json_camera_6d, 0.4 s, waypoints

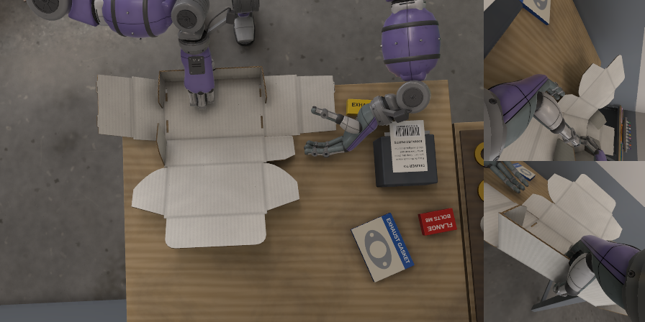R -82 -176 1266, 1 14 99, 5 99 -14, 45, tips 15 16 125, 21 74 125, 4 78 125, -12 78 122. L 159 -66 1186, -99 -11 4, 7 -80 -60, 90, tips 15 6 125, 21 -99 126, 4 -99 125, -12 -99 122. Base. Camera 2057, -1 -10 -99
{"right": {"position": [-0.082, -0.176, 1.266], "rotation": [0.999, -0.048, -0.003, 0.047, 0.990, -0.136], "gripper": 0.045, "thumb": [0.015, 0.016, 0.125], "index": [0.021, 0.074, 0.125], "middle": [0.004, 0.078, 0.125], "ring": [-0.012, 0.078, 0.122]}, "left": {"position": [0.159, -0.066, 1.186], "rotation": [-0.101, 0.595, -0.797, 0.067, -0.795, -0.603], "gripper": 0.090, "thumb": [0.015, 0.006, 0.125], "index": [0.021, -0.099, 0.126], "middle": [0.004, -0.099, 0.125], "ring": [-0.012, -0.099, 0.122]}, "base": [0.000, 0.000, 0.000]}

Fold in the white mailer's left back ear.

{"right": {"position": [-0.084, -0.177, 1.277], "rotation": [0.999, -0.048, 0.002, 0.048, 0.993, -0.104], "gripper": 0.050, "thumb": [0.015, 0.016, 0.124], "index": [0.021, 0.075, 0.125], "middle": [0.004, 0.086, 0.128], "ring": [-0.012, 0.078, 0.122]}, "left": {"position": [0.140, -0.038, 1.192], "rotation": [-0.100, 0.712, -0.695, 0.105, -0.687, -0.719], "gripper": 0.090, "thumb": [0.015, 0.006, 0.125], "index": [0.021, -0.100, 0.126], "middle": [0.004, -0.100, 0.125], "ring": [-0.012, -0.100, 0.122]}, "base": [0.000, 0.000, 0.000]}
